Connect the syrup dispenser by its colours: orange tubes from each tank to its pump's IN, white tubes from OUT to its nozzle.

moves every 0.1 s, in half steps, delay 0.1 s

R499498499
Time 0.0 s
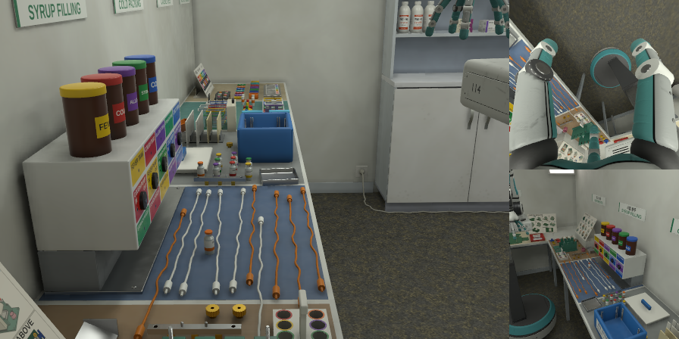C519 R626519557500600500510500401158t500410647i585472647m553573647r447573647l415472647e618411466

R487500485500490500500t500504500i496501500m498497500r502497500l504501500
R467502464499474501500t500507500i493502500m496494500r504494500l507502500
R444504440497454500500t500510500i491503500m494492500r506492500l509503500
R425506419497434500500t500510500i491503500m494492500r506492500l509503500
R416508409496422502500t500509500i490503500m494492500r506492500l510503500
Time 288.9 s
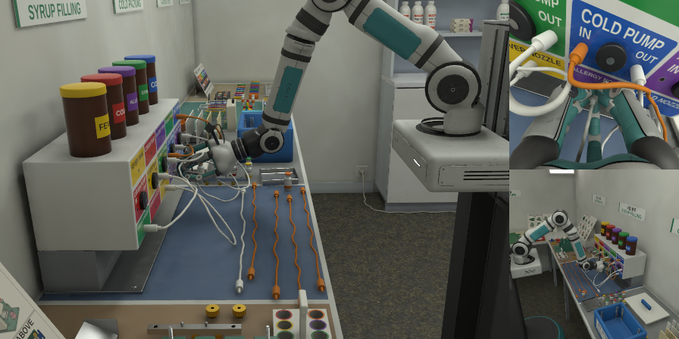C519 R451610579406534492513556582008t500488645i511496645m507510646r494511646l489496646e548495571

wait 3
R494498500
R487498499
R482498499
R476498500
R470498500
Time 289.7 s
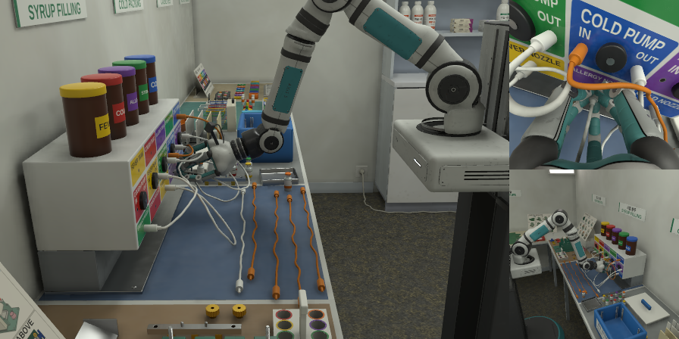C519 R451610579406534492513556582008t500488645i511496645m507510646r494511646l489496646e548496571

R469498501
R475498501
hold
hold
R489498500t500522484m481473473r520472472l533511472
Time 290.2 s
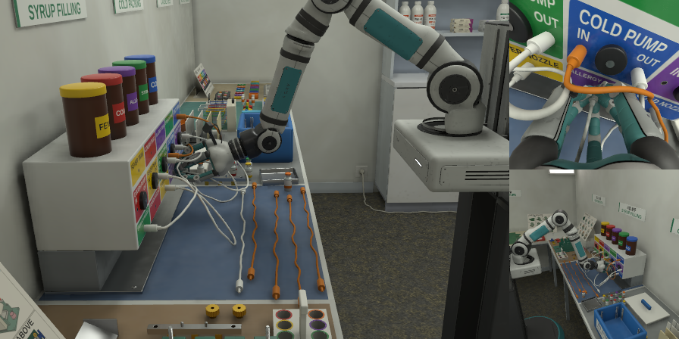C519 R449610579406534492513556582008t500489645i511496645m506510646r493511646l488496646e548496571

R500498500t500515490i478507483m487480482r514479482l524508482
R503498500500500497500t500499497i497501495m498496494r502495494l505502494
R506498500t500489501i510497501m507508500r493507500l490497500
R511498500t500487502i512496502m508510501r492510501l488497501
R520496499t500487503i513496503m508511502r491510502l487497502
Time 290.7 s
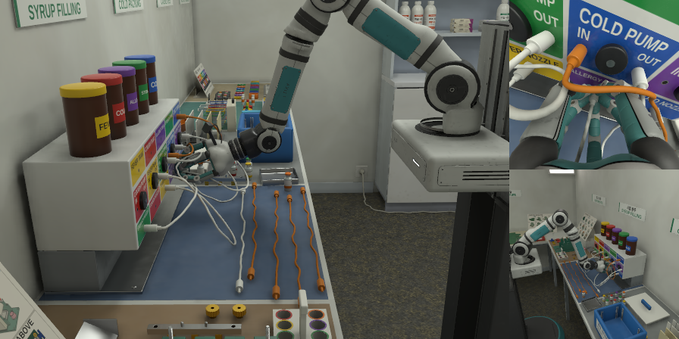C519 R450610579407535492514556582017t500483645i516495645m510513644r491513645l485495645e548495571

R527492500t500491501i507498501m506509502r496505501l493498501
R534488501t500498500i502499500l498499500
R538482500t500502500l501500500
R537476501m501502501r501499500
R524482500t500502500m500500501
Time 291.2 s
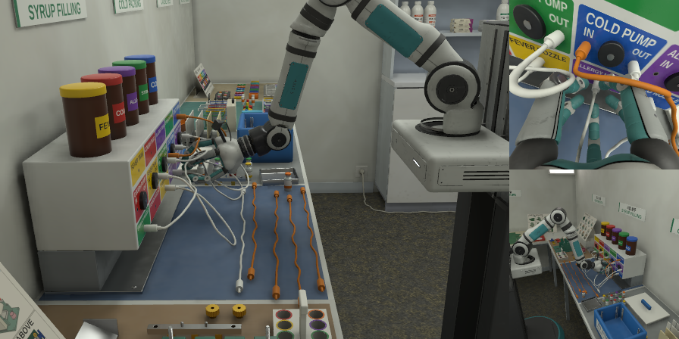C519 R458607578407535492514556582037t500474647i524492646m517523647r485521646l476492646e553490571

R510492501r501499500
Rt500501500m499499500
Rm499498500r501498500
Ri500501501
Ri499501501m499498500
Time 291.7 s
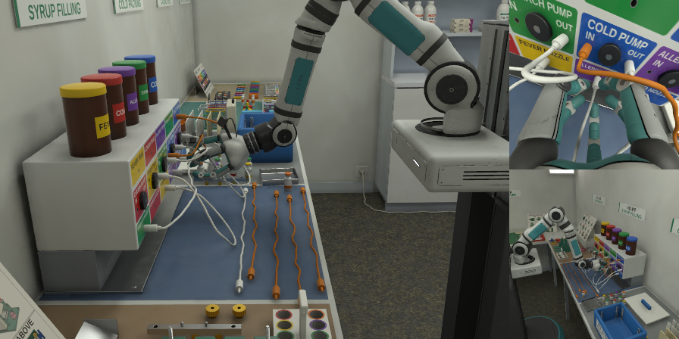C519 R460606578407535492514556582035t500476647i524492646m516522647r485521647l477492646e554489571

Rr501498499
Rm499498499
R506498500t500499500i501500500m500499499l499500500
R528498499499502499500t500495499i505498499m503503499r499502499l496499500
R557498498498502493500t500494500i506498499m504504500r498503499
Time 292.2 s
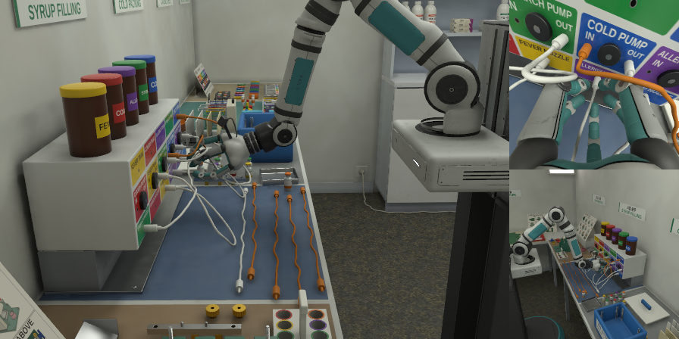C519 R460606578407535492514556582033t500476647i523493647m514520647r485520647l477492646e554489571

R588494502502496489500t500496500i506498499m504505500r497503499
R606488509509486487500i503499500
R603480519524468489500i500499500m500501500r499501500
R586474528538450491500r500501501
R569468537548440495500i499500500
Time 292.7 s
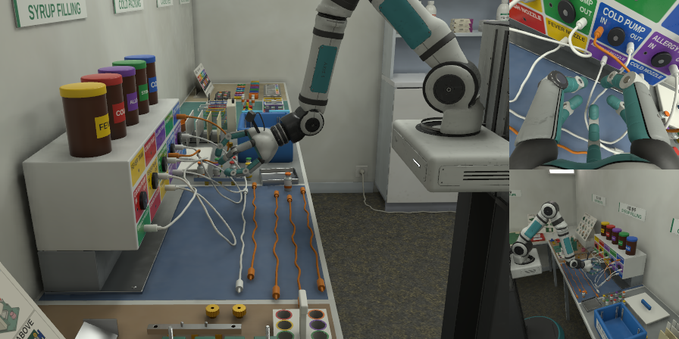C519 R485603580412545483505545589043t500471647i528491646m518524646r483523646l473491646e570477576

R560464542557434498500
R554466545562432498500
R551472545565430497500
R547478546568428494500
R546484548570426492500
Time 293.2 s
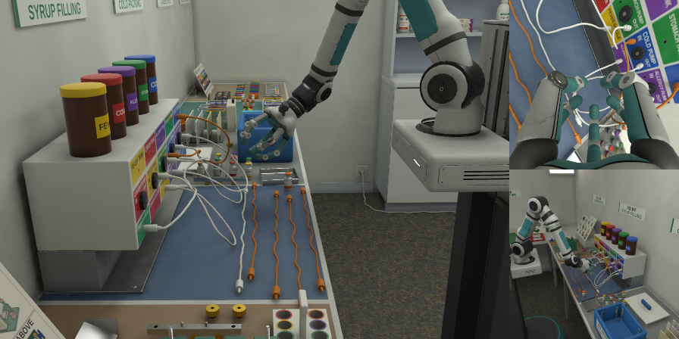C519 R501596591432563464449494586043t500470647i528491646m517524646r483524647l473491646e585470576

R544490549569424490500
R543494548567424486500
R542500549566422485500
R542504549564420483500
R542514549560418479500
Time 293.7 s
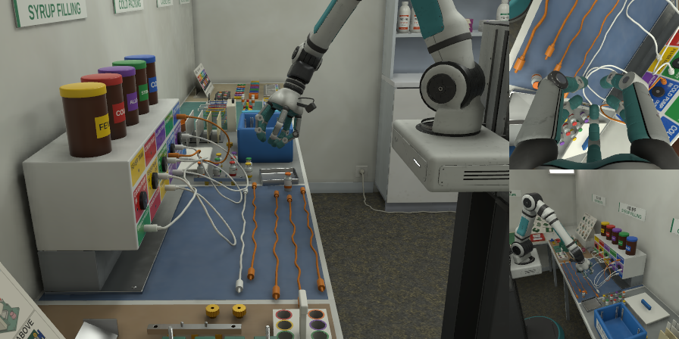C519 R513595604464590475407468518043t500470647i528491646m517524646r483524647l473491646e590467571

R544522549557418477500
R544540546547424473500
R543558539536432470500
R531564526519456477500
R518558513504482484500
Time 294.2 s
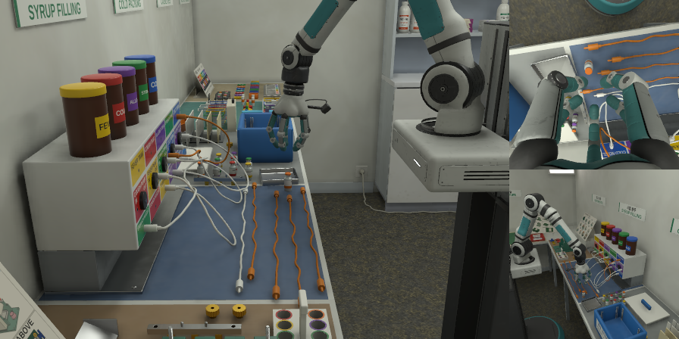C519 R526606616495600500416496445043t500470647i528491646m517524646r483524647l473491646e583470573

R510538504
R504514501500500497500
hold
R501498499
hold
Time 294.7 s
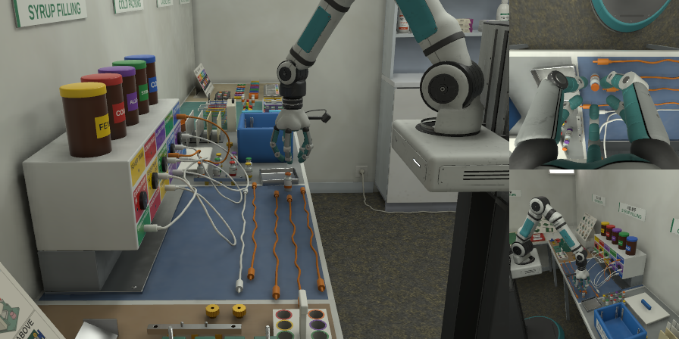C519 R528613617500600500418500443043t500470647i528491646m517524646r483524647l473491646e580473576

hold
hold
R496510499
R490520499499500499500
R487524499
R489524498
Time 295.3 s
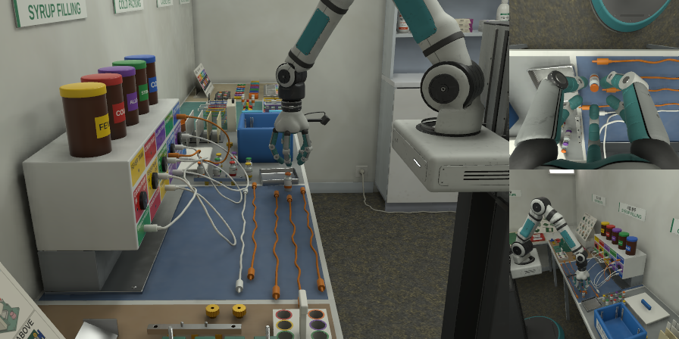C519 R526616616501600499418501443043t500470647i528491646m517524646r483524647l473491646e576475578

R494534497
R499542499
R501544501
R503542500t500502500m499499500r501498500l501500500
R503532500t500505500i496501500m498497500r502496500l503501500
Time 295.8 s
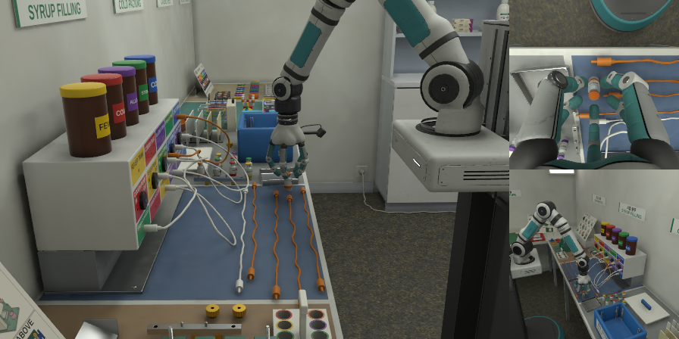C519 R525626616501600499418501443043t500471647i528491646m517524646r483524647l473491646e570481583

R501518499t500504500r502497500
R501506499t500501500i499501500m499499500r501498500
Rt500504498i494502498m496495498r505494497l507502498
Rt500501500i501500500m501500500r501500500l500499500
Rt500503499i496501498m498497498r503497498l504501498
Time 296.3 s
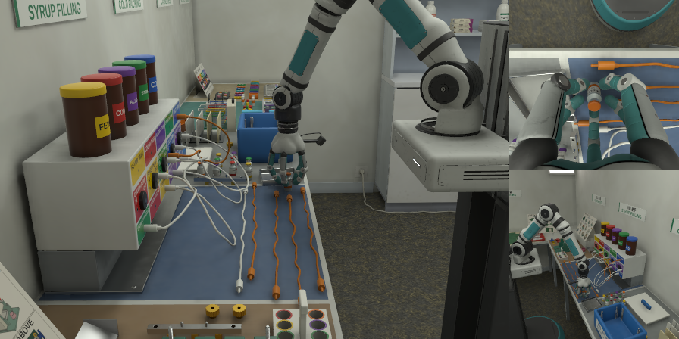C519 R525630616501600499418500443032t500476646i523492646m514520646r487518646l478493646e568482583

Rt500499501i501500501m501501501r499501501l499500501
Rt500503501i498501501m498498501r501498501l503501501
Rr501498501
Rt500505500i497501500m498497500r502497500l504501500
Rt500505500i496501500m497496500r503496500l505502500
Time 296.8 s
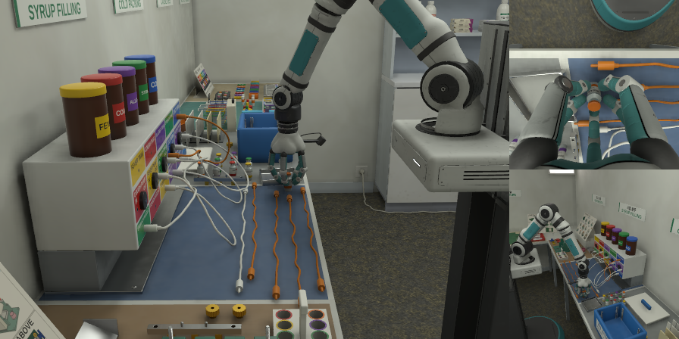C519 R525630616501600499418500443028t500479647i522493646m513519647r488517647l480493647e568482583

Rt500505500i496501500m497496500r503496500l505502500
Rt500505500i496501500r503496500l505502500
Rt500500499i496501500m497496500r499500500l505502500
R503500500t500500499i498501500m500499500r499500499l500500499
Rt500505498i496501498m497496498r504494497l505502497
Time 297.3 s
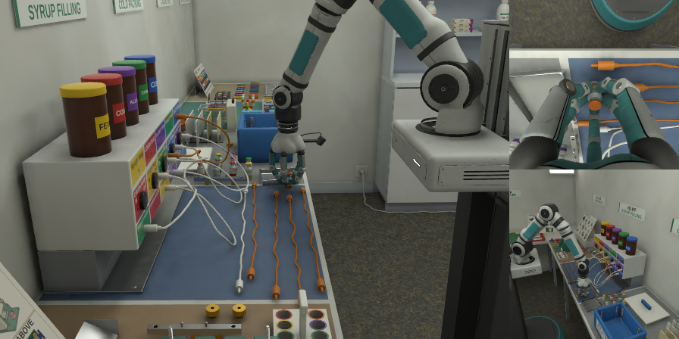C519 R525630616501600499418500443021t500482647i518494647m511515647r489515647l484495647e569482583

Rt500509496i492503495m494492494r507490494l510503494
Rt500506497i494502496m496494496r505493496l508503496
Rt500505498
hold
Rr504494497
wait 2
R501496499501500501500
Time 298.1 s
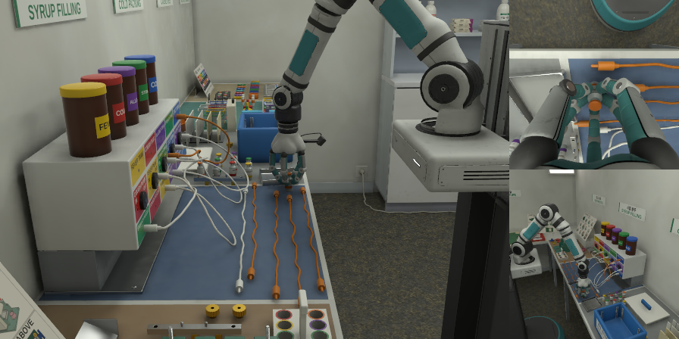C519 R525630616501600499418500443019t500484647i517494646m511515647r490514647l485495647e568482584

R501494499
R503486500
R501478501
R501468501
R501462499
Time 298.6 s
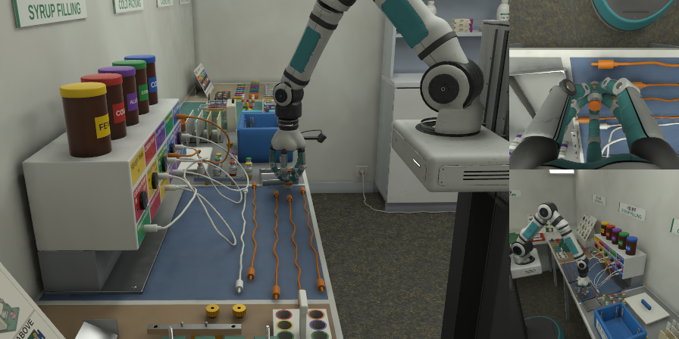C519 R525626616501600500418500443019t500484647i517494646m511515647r490514647l485495647e571480582

R501474499
Rm495495497l507502497
hold
hold
hold
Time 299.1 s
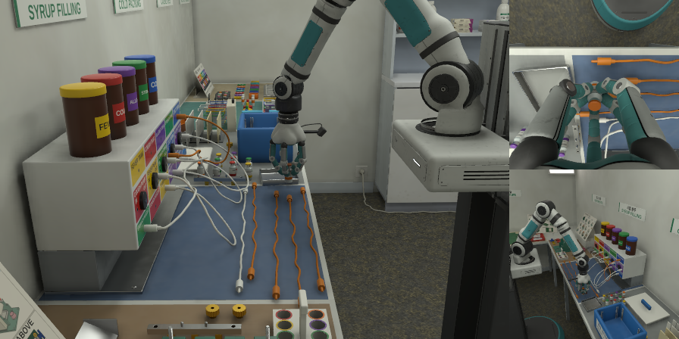C519 R525623616501600500418500443019t500484647i517495646m511515647r490514647l485495647e572478580

R500498476
R497498451
R496496439
R496496442
R496496442
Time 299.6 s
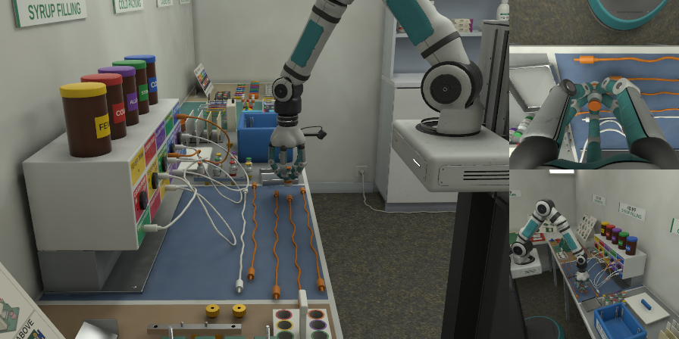C519 R524623606501600500418501442019t500484647i517495646m511515647r490514647l485495647e572476576

R495496441
R496496431
R495496420
R492496414
R494496412m495494496r505494497l507503496
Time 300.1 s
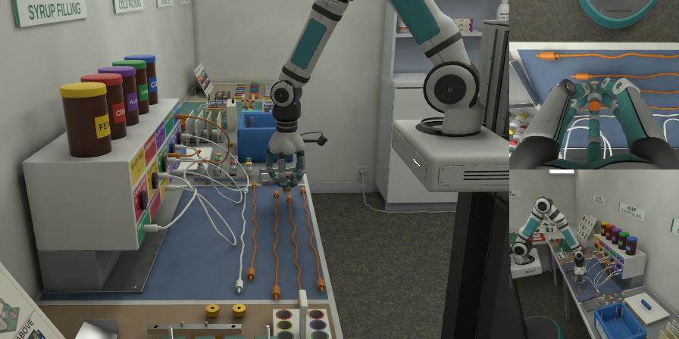C519 R521622585501600500418501443019t500484647i517495646m511515647r490514647l485495647e572473565

R494496415t500506497i493501497m494493495r506493496l508503495
R495496414t500507497i493502497m494492495r506492495l509504495
R495496403i492502497m493492495l510503495
R493498393t500507496i492502496
R493498398r506492495
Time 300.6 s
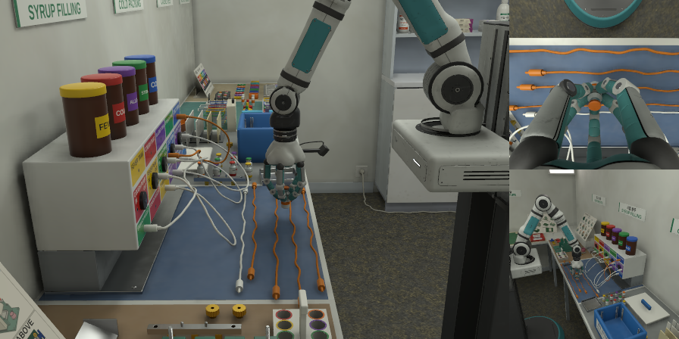C519 R519622562501600501418501443018t500484647i517494646m511515646r490514647l485495647e571472556

R493498407
R492496403
R493496396
R493498398
R489500408
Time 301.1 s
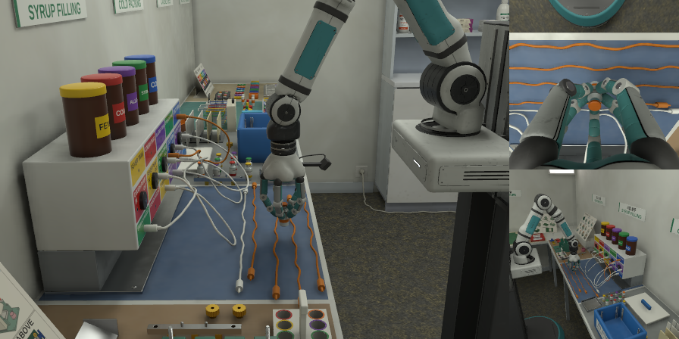C519 R517621534501600501418501443018t500484647i517494646m511515646r490514647l485495647e570472543

R477500408
R464498404
R451500417t500505498i495502498m495495496r504494497l507503496
R441500440i494502497m494494496r505493496
R428500466i495502498m495495496r504494497
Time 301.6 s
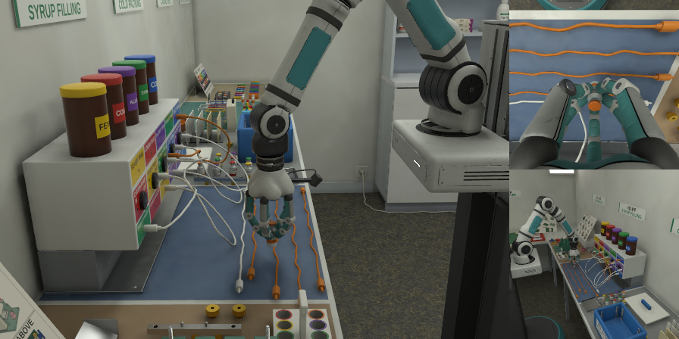C519 R505622508501600501418501443019t500484647i517494646m511515646r490514647l485495647e564479530

R420500483i495502497
R416502496
R418502506
R428502510
R438502511
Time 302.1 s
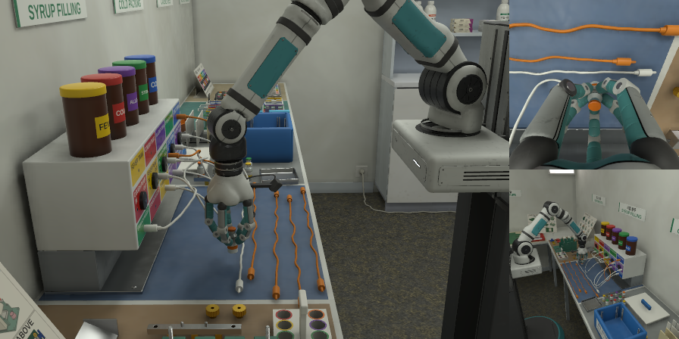C519 R483623507501600500418501443019t500484647i518495646m511515646r490514647l485495647e553489529

R445504512
R448508512m496494497r504493496l507502496
R453516516
R460522517
R478520512
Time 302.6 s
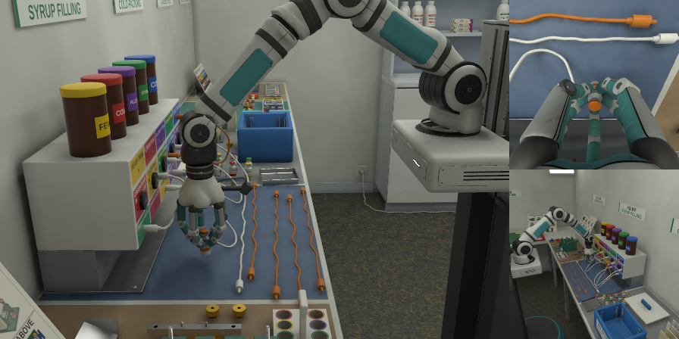C519 R469627510501600500418501443019t500484647i518495646m511515646r490514647l485495647e544499530

R493516505
R501512501t500506497i493502497r505493496
R503508503t500507496i492502496m495493495r505492495l509503495
R503504503t500506497i494502497m496494497r504493496l507502496
R501502501m495494497
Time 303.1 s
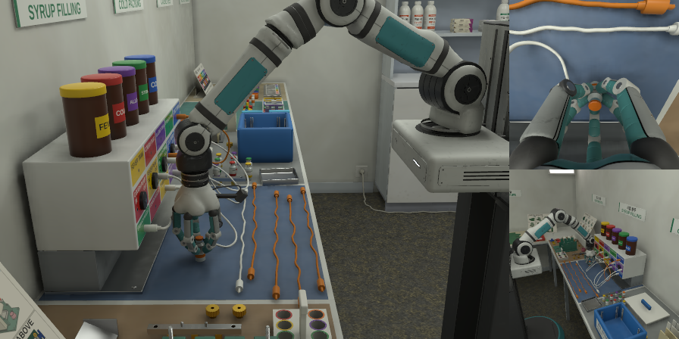C519 R468630511501600500418500442018t500484647i517494646m511515646r491514647l485495647e543501530

R501500501i493502497r505492496l508503496
Rt500507496i492502496m494493495r505491495l509503495
Rm494492495r506491495
hold
Rt500505498i494502498m496495497r504493497l506502497
Rt500506497i493502497m495494496r504493496l507502496
hold
Rt500502498i497501497m497497497r502496497l503501497
R501498501t500493499i504499499m502504499r497504499l494498499
Rt500488500i510497500m506508500r493509500l488496500
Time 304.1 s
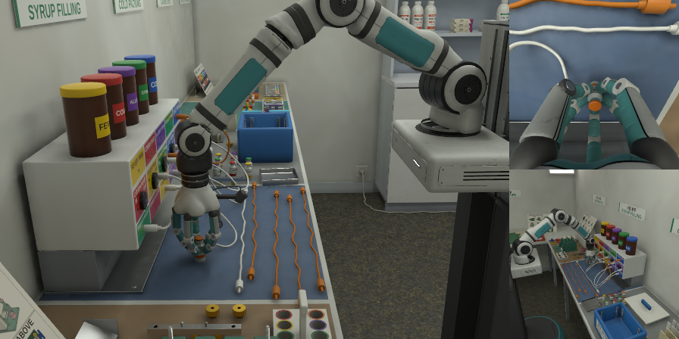C519 R468630511500600500418500442019t500484646i517494646m511515646r490514647l485495646e543501530

Rt500488500i510497501m506509501r493510500l488496501
Rt500493501r493509501
Ri503499501m502503501l496499501
Rr497504500
Rr498502500
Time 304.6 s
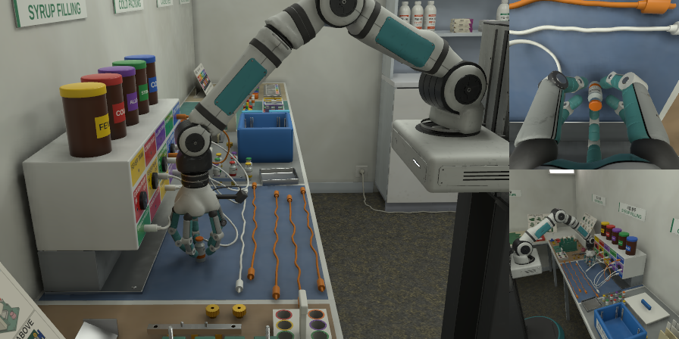C519 R468630511500600500418500442044t500471647i528491647m517524647r482525647l473491647e543501530

hold
Rr499500500
Rr500499500
R503496503r501498500
R503490503
R500482503r501498501
R500468503r501498501
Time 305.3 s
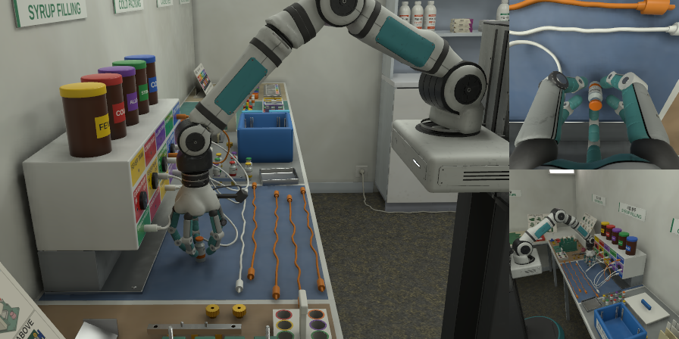C519 R468630511500600500418500442044t500471647i528491647m517524647r481525646l472491647e543500530

R501456501r501498500
R501448501
R501448501
R503466503r501499500
hold
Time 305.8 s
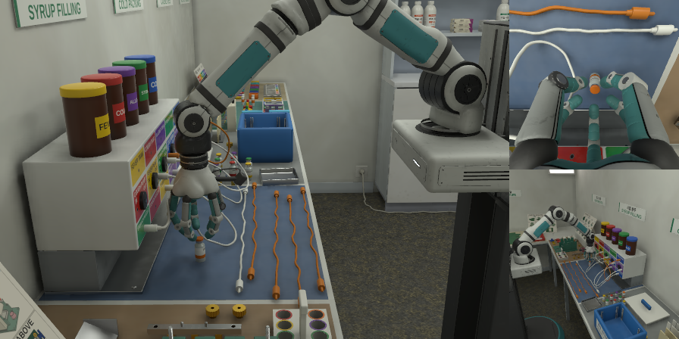C519 R468618511500600500418500442042t500471647i528491647m517524647r483523647l472491647e548494531

hold
R500498503r499501500
R504496498t500502500i498501500m499498500r501498500l502501500
R521490484500496500500t500501499m499499499r501499499l501500499
R540482466t500511495i485505493m491487493r509487493l514505493
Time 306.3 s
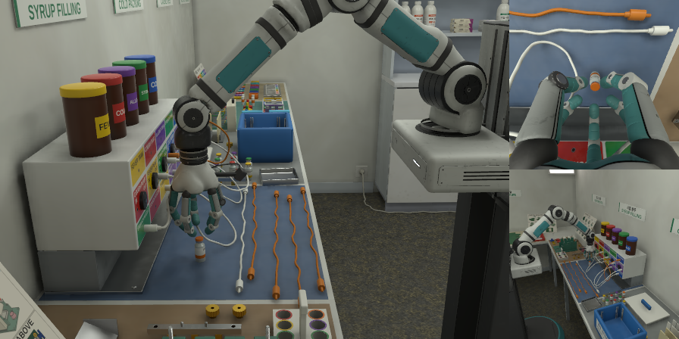C519 R469617510501600500418501442040t500472647i527491647m517523647r484522647l473491647e548493531

R555476450499522499500t500502500i498500500m499498500r501499500l502500500
R560478438499552499500t500503499i494502497m497496498r503496498l505501498
R554482438499572499500t500513494i481506489m489485490r511485490l518506490
R547486440497582500500t500499501i503499502m501502502r498503502l498500502
R542490440497588500500t500505498i493502497m495493497r505494497l507503497
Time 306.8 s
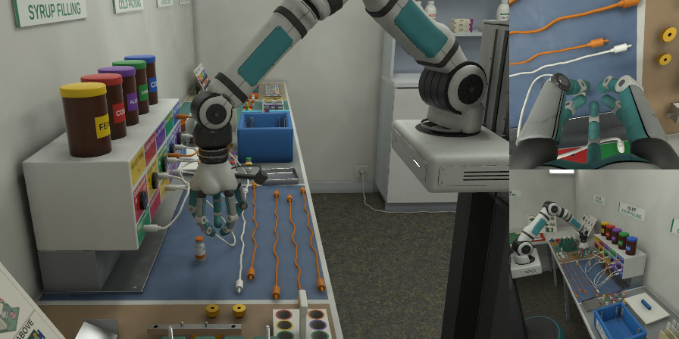C519 R482613495501600499402501478012t500483642i511496640m508511640r493509640l487496640e557486525

R540492439497584500500t500492505i513496507m507510506r492511506l489497506
R535494448497560500500t500495503
R527494459497534500500r494508504
R515496478
R505498494499504499500m501501501l498499501
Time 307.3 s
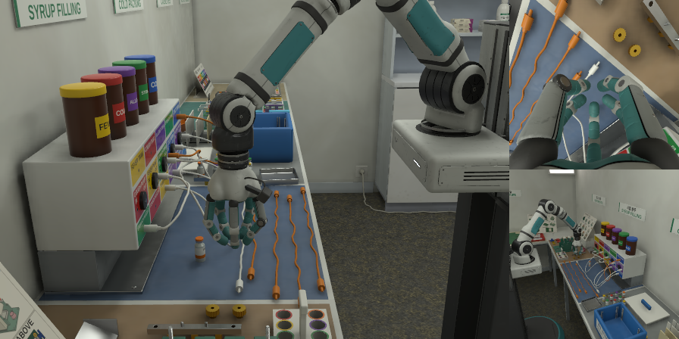C519 R491611481499600497405500533032t500476647i522492646m514519646r486519646l478493646e561484520

hold
hold
R503498503
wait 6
R503498503
hold
hold
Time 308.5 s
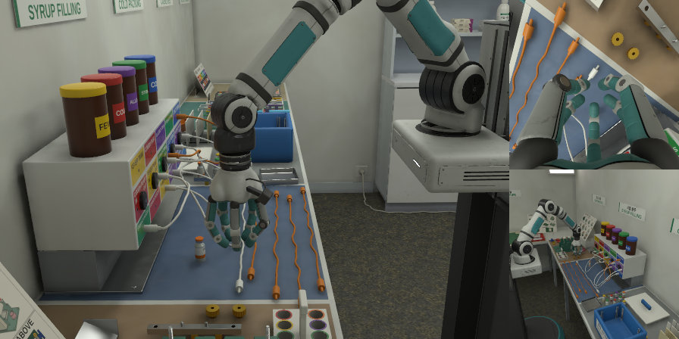C519 R491611480500600497406501533033t500476647i523492647m515520647r486520646l477492647e561484520

R503528503500498500500
R504560504
R504572504499498501500
R502568504499498501500
R503562503
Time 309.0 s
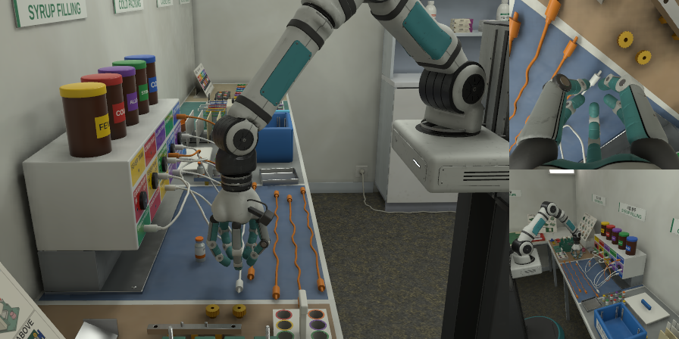C519 R491626481500600496405501531033t500476647i523492647m515520647r486520646l477492647e556491517

R504554501
R504538501
R501524501
R501512501
R501508501t500502500m499498500r501499500l501501500
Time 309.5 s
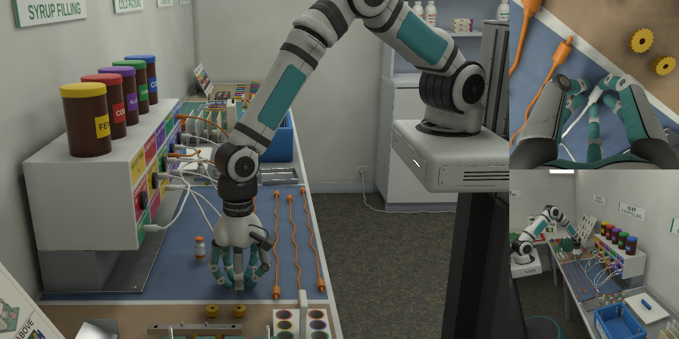C519 R491635481500600496405501531033t500476647i523492647m515520647r486520646l478492646e552496515

Rt500502499i497501499m498498499r501498499l501501499
Rt500503499i496502499m497496498r502497499l503501499
R503500500t500503499i496502499r502497499l503501499
R503500500497498500500
R503494503484498499500i498501499
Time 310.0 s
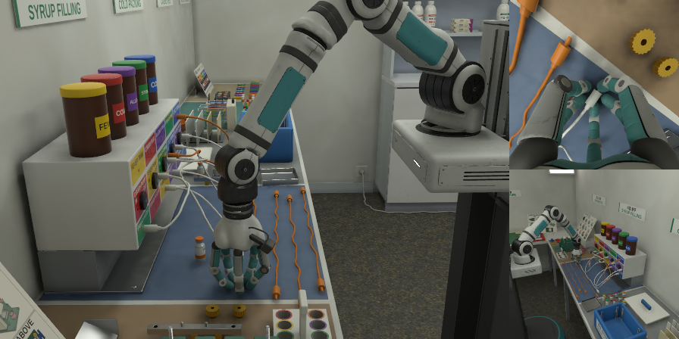C519 R491636480500600496405501531026t500479646i520493646m512516645r487517646l480493645e552497515

R502490507469500498500m499499500l502501500
R500488511462502500500t500501500
R500488511460500502500i499500500
R502490510460500502500t500498501i501500501m501502501r499501501l498500501
R502492510460500499500t500498501l497499502
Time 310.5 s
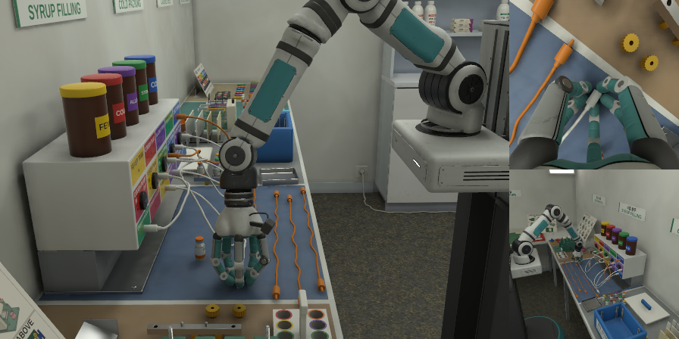C519 R492634481500594467405510529023t500481646i519494645m511515645r488517646l482494645e550494523

R502492510460500499500l496499502
R500494508459500500500m501501501
R502498510459500500500l496500501
R502498510459500500500t500502500m500499500r501499500l499501501
R503500508459500500500t500502499i499500499m499498499r501498499l500502500
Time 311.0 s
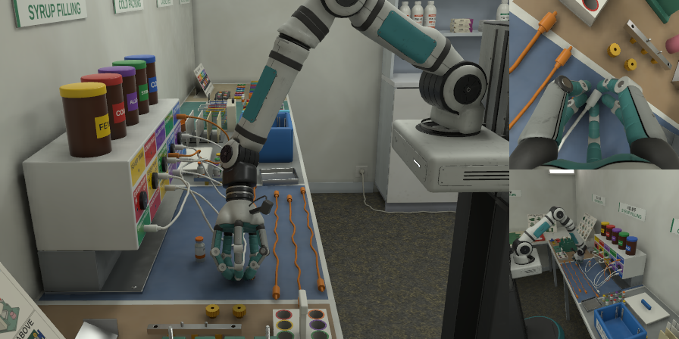C519 R491632483500577436405520524027t500479647i520494646m513518647r487518646l483492646e545496533

R503502508458500502500t500503498i497501498m498497498r502497498l501503499
R502502510458498502500t500502499i496501499m498497499r502497499
R502500510462498500500m498498499l498502501
R503500506475500501500
R504502501r501499499
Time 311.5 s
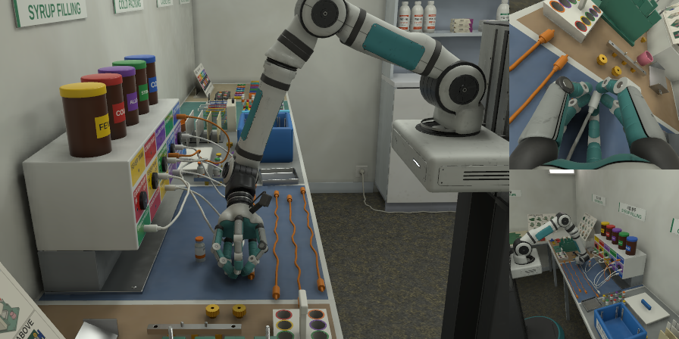C519 R491630485499549413405527516021t500482645i518494646m510515645r489515646l489493643e537508543

hold
hold
hold
Rt500503499i496502498m498496498r502496498l499503500
R504500498t500510495i486505492m491487492r509488492l509507494
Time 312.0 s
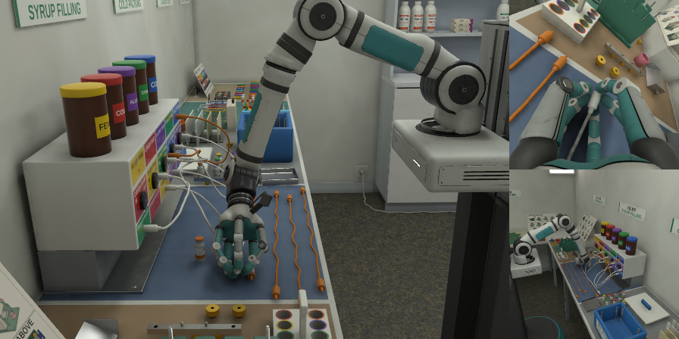C519 R491630485499549413405526516020t500482645i517494645m510515645r489515645l489493643e536508543

Rt500518489i475508482m485478483r515479483l519511485
R504498498t500520486i471510477m483476478r517477478l524511479
R506494500t500517488r516478480
R506490500
R503484500i474511479m485478480r514479482l523510481
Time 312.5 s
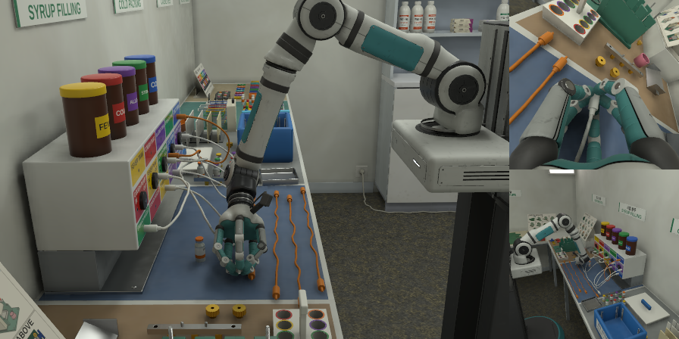C519 R491630484499548412405527516009t500488642i514494644m507511643r493510642l491495642e537508543

R501478501
R501470501
R501468501
R501478501
hold
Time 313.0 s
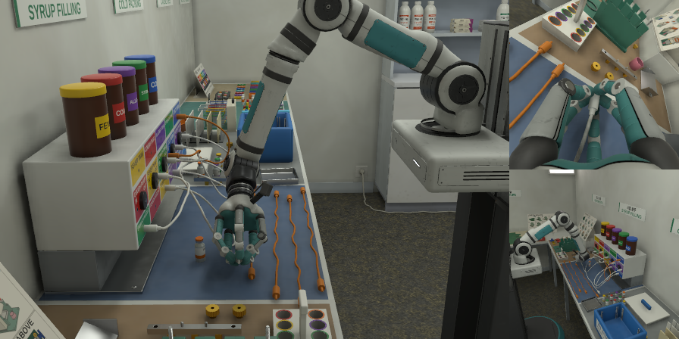C519 R491624484499548412405526516009t500488642i514494644m507511643r493510642l491495642e539503543

hold
hold
R502512489t500526478i463514462m479469463r521470466l534513465
R499526475t500524481i465513467m480471468r520472470l531512469
R499534469t500508495i486505492m492488492r508489493l512505492
R498530473500500500500t500499500i501500500m500500501r500500501l500500501
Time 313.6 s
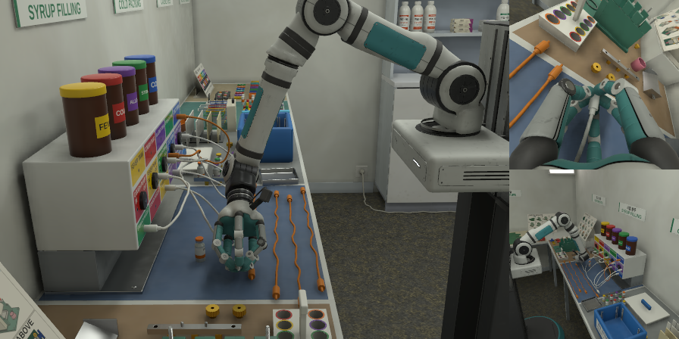C519 R491629480499548412405527515009t500488642i513494644m507511643r493510642l491495642e537507540

R501516484t500499500i501500500m501501500r499501500l499500500
Rt500499499
R503502503t500500499i500500499m500500499r499500499l499501499
R502498504501500501500t500498500i502499500m501502500r498502500l497500500
R502484504516500501500t500493501i508498500m505507501r494507501l488498501
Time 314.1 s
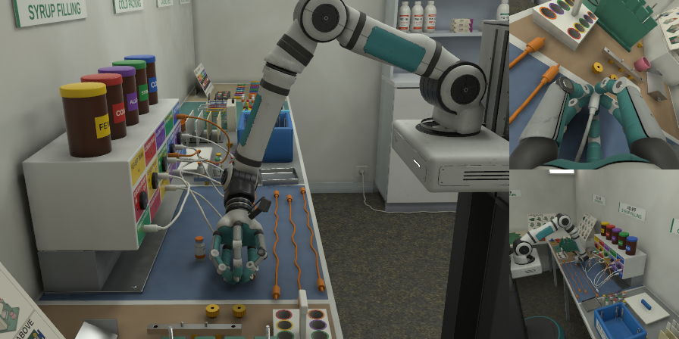C519 R491630478500549413405527516015t500484643i516493644m509513644r491512643l489493642e537509538

R502466504533500500500t500487503i514497502m510512502r490514503l480496503
R504454501551500501500t500484503i515496502m510513502r490514503l479496503
R504456501562500500500t500487502i511497502m508510502r492511502l486497503
R501462501558500499500t500492501i506498501
R499470501551500501500r498503501
